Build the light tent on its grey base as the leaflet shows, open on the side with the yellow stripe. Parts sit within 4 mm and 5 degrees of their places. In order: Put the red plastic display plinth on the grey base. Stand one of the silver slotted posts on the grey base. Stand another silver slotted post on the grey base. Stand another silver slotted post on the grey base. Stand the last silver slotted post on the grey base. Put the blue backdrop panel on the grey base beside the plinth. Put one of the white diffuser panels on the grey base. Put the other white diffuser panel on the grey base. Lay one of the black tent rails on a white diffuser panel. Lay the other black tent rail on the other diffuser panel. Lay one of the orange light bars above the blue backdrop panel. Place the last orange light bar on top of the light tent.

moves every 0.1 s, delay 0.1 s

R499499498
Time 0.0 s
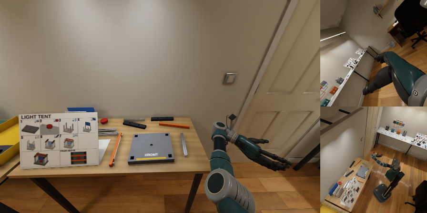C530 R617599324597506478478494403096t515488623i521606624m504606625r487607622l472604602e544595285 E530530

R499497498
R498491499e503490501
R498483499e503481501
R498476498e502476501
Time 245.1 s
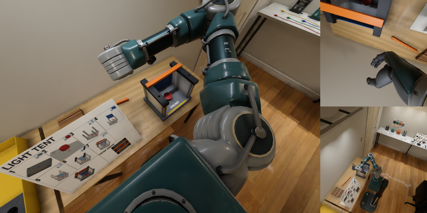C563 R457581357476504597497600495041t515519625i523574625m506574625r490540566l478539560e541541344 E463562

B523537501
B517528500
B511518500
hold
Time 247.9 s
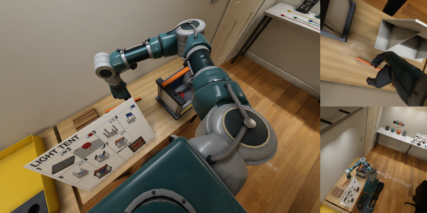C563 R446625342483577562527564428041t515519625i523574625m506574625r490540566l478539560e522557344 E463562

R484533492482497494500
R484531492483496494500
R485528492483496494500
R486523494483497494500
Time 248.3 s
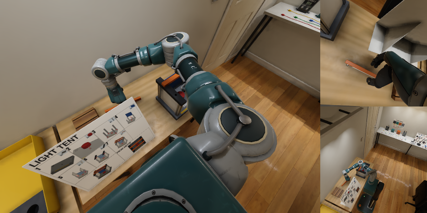C563 R439641337489593536536537415041t515519625i523574625m506574625r490540566l478539560e511565342 E463562

R487513497483497494500
R489503500483497494500
R492497503484498494500
R495496505487499495500
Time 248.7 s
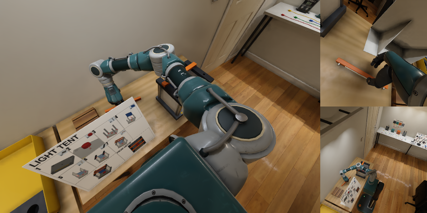C563 R435646336496599510542511410041t515519625i523574625m506574625r490540566l478539560e500573337 E463562

R498505503492499497500
R500514500
R501512498
R500504499
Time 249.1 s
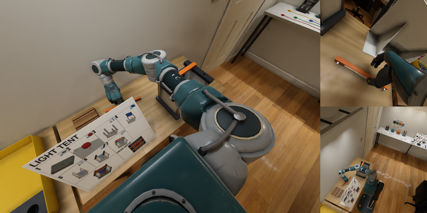C563 R434648337500600500543500410041t515519625i523574625m506574625r490540566l478539560e493576333 E463562

hold
hold
R499507498
R499514498501500500500e492504494
R500519498
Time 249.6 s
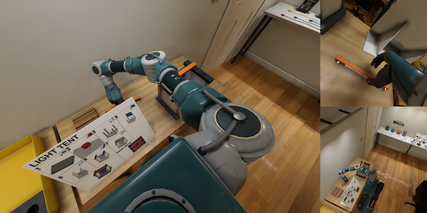C563 R434650337500600500543500410041t515519625i523574625m506574625r490540566l478539560e492577332 E463562

R500518499
R500518498
R500515499
R500508499
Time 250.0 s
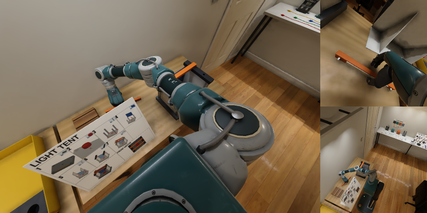C563 R434659337500600501543501410041t515519625i523574625m506574625r490540566l478539560e489581329 E463562

hold
hold
hold
hold
R501500498
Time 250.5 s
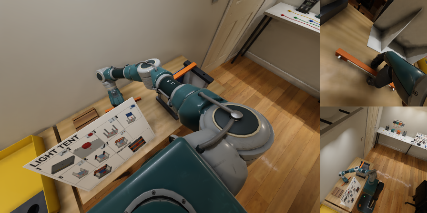C563 R434661337500600501543501410041t515519625i523574625m506574625r490540566l478539560e488582329 E463562

hold
R501499498
hold
hold
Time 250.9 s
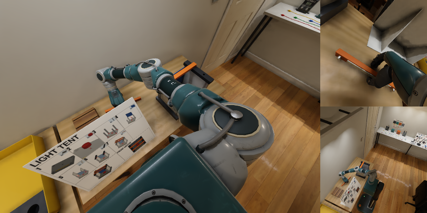C563 R434661337500600501543501410041t515519625i523574625m506574625r490540566l478539560e488582329 E463562

hold
Rt500507499i500495500m500495500
hold
Ri500495500m500495500
Rt500504500i500495500m500495500
Ri500495500m500495500
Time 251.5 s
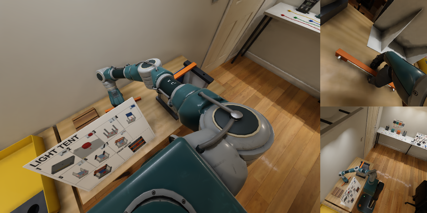C563 R434661337500600501543501410031t515524624i523570625m506570625r490540566l478539560e488582329 E463562

Rt500503500i500495500m500495500
Rt499504500i500495500m500495500
Ri500495500m500495500
Rt500504500i500495500m500495500
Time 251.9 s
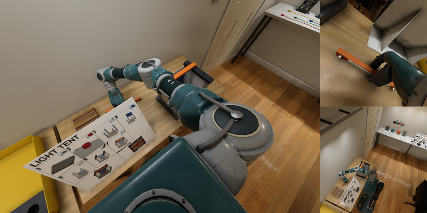C563 R434661337500600501543501410021t515528624i524563625m506563625r490540566l478539560e488582329 E463562

Rt500504500i500495500m500495500
Rt500502499i500499499m500498499
Rt501509497i499496498m500496497r500500498l501500498
Rt502516495i499494497m499494496r500500497l501500497
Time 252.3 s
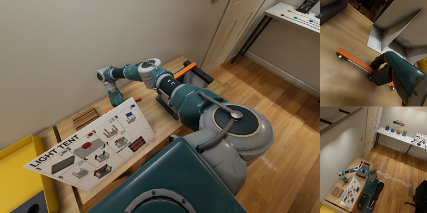C563 R434661337500600501543501410016t515529624i524560625m506559626r490540566l478539560e488582329 E463562

Rt502517495i499493498m499493497
Rr500500497l501500497
Rt501516495i499492498m500492497r500500497
Rl501500498
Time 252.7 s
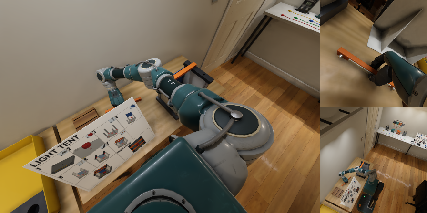C563 R434661337500600501543501410013t515531624i524560625m506559625r490540562l479539556e488582329 E463562

Rr500500497l500500498
hold
R500496499i498492497r500501497l500500498
R500489499
R500481499
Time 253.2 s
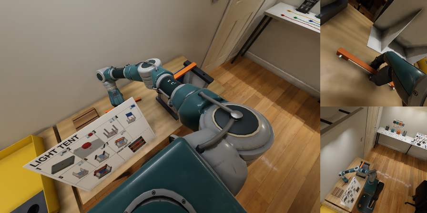C563 R434661337500600501543501410013t515531624i524559625m506559625r490540559l479539554e489582329 E463562

R501475498r499501499l500501499
R501475498
R500479498e502488506
R500486499r500501499l500501499
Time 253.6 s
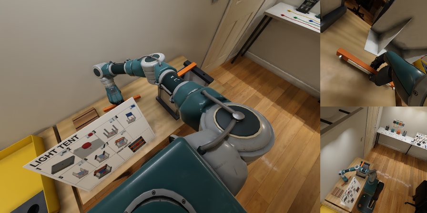C563 R434652337500600501543501410013t515531624i524559625m506559625r490541557l479540552e492578332 E463562

R500493499
hold
hold
hold
